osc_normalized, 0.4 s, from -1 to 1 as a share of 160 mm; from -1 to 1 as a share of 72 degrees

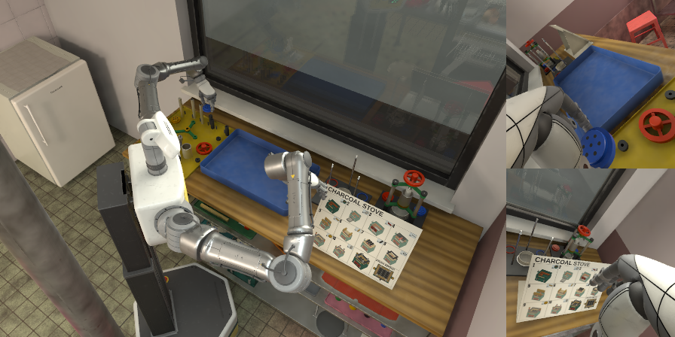R 533 -175 1255, 0 0 -100, 100 0 0, 104, tips 9 -10 133, 25 112 135, 7 113 135, -11 113 131. L 348 740 982, 1 0 -100, -51 86 0, 33, tips 13 -16 134, 17 -81 135, 7 -48 68, -11 -46 60. Base. Camera 118 -1015 2407, 18 65 -74, 96 -27 -1

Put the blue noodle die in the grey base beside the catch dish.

[0.000, 0.000, 0.000, 0.000, 0.000, 0.000, -1.00, 0.000, 0.000, 0.000, 0.000, 0.000, 0.000, 0.000, 0.000, 0.000, 0.000, 0.000, 0.000, 0.005, 0.002, 0.556, 0.003, 0.002, -0.196, 0.66, 0.000, 0.000, 0.000, 0.000, 0.000, 0.000, 0.000, 0.000, 0.000, 0.000, 0.000, 0.000, 0.000, 0.000, 0.000]
